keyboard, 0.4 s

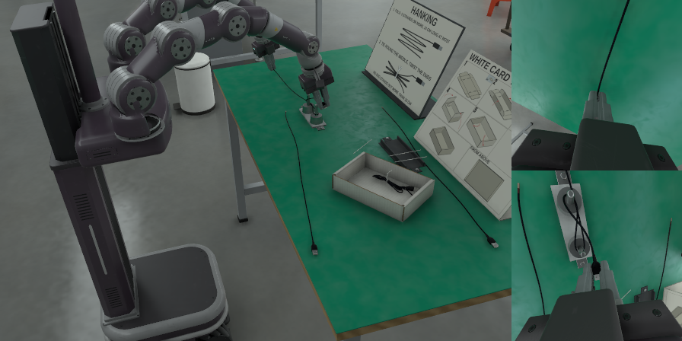R 165 752 1459, 25 96 15, 92 -28 27, 14. L 7 801 1901, 19 97 16, -88 24 -41, 2. Base. Camera 838, -4 56 82, 100 7 0

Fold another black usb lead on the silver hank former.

R> d25 f29 w13 k2 q12 l5 x14 L> x2
